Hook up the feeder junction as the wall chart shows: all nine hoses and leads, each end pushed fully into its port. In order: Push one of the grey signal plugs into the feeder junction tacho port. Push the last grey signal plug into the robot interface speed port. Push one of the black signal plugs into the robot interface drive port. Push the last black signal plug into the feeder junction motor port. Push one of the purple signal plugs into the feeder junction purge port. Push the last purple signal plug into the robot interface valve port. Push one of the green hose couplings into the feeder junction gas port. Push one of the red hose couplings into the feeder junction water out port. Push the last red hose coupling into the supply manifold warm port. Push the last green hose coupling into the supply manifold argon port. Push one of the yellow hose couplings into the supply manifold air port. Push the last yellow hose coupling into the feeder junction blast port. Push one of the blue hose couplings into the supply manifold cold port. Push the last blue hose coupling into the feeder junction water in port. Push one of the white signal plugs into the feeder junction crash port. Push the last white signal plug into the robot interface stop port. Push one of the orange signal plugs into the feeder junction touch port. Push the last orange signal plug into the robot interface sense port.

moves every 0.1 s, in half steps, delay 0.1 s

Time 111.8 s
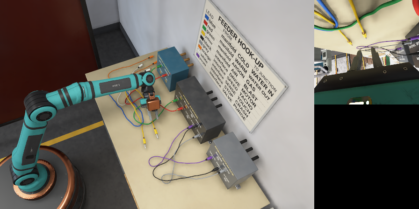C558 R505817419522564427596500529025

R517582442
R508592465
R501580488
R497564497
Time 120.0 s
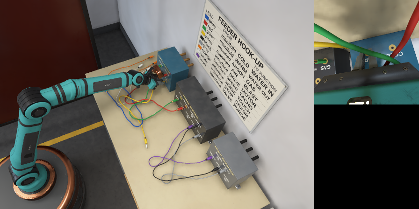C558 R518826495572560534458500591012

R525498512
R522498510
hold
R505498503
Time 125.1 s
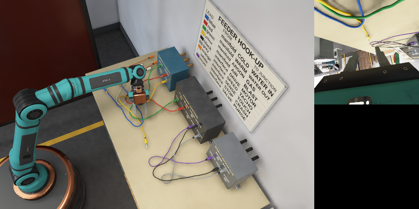C558 R486811426512564424599500517050

R500498500
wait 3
R504504478500500498496
R508512455500500498479
R515522421
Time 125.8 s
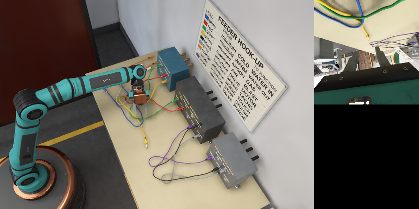C558 R486811426513564424599500517048

R521530398
R525536385500498500497
R526542381
R524558393
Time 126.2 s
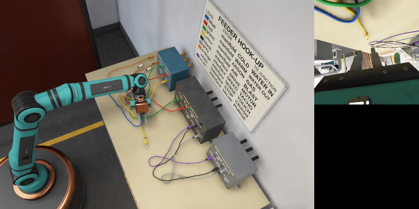C558 R489815412513564425599500517026

R520574410
R512584441
R506582468
R500568488
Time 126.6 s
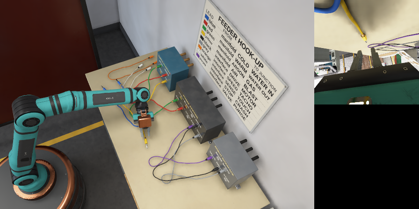C558 R493826397513564425598500517026

R496552497
R496530499
hold
hold
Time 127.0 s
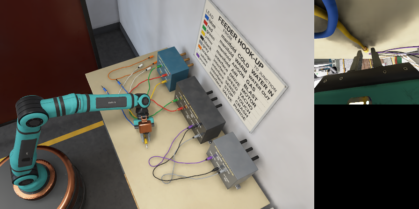C558 R493836396513564425598500517026

hold
R498498502500500500474
hold
hold
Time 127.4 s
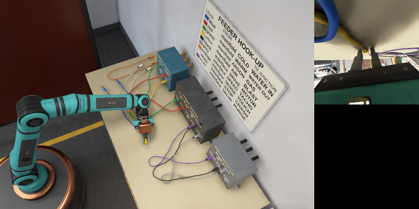C558 R493836396513564425598500517014

hold
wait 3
R499472504500496500500
R501444506500490500500
R508416512500470500500
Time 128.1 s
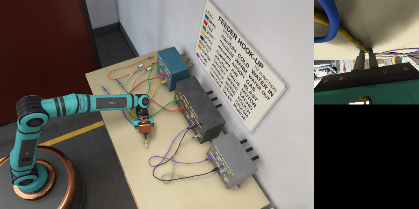C558 R493836396513564425598500518013

R517402518500448498500
R529404525500428498500
R538414533501418498500
R549430540499414497500
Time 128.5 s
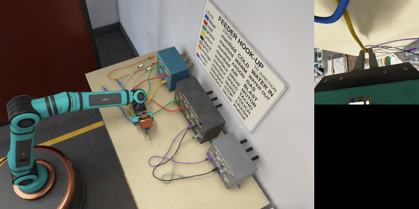C558 R496823398529565429592500538013

R555444546499412497500
R560456550500410497500
R562468553501410499500
R563476556502410499500
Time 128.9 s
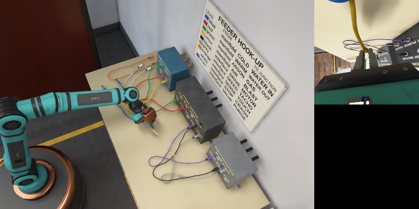C558 R504814405557564449566501575013

R562484559502412499500
R558488558501416497500
R553490555501422497500
R548490549501430498500
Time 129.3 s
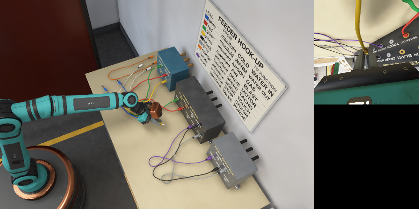C558 R514812413574565480525501597013

R545488544502438498500
R543488542502444498500
R541488539502450498500
R548486543502452498500
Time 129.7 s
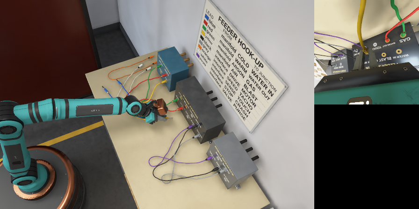C558 R521811421576565507490501600013

R561484551502452498500
R570486555500454498500
R573492551
R566500541501482498500
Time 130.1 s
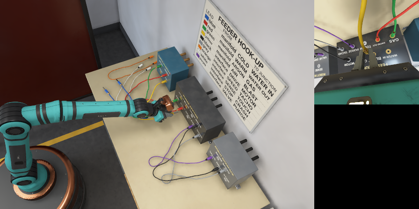C558 R530809428572565526466500594013

R544502525
hold
R506496505
hold
